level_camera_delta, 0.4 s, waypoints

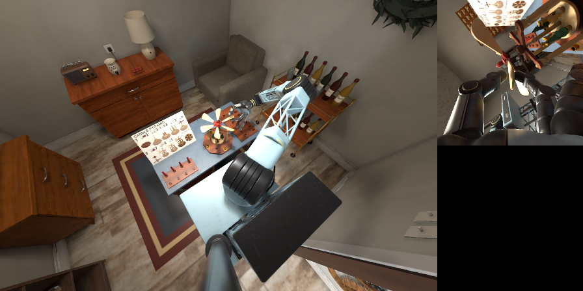R 98 867 739, -83 21 -51, 45 80 -41, 12, tips 0 -19 176, 30 122 160, 0 17 178, -30 122 159. Camera 1151, 0 87 49, 100 0 0

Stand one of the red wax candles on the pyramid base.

R509498504500500500507t500494500i500503497m500504500r500502498
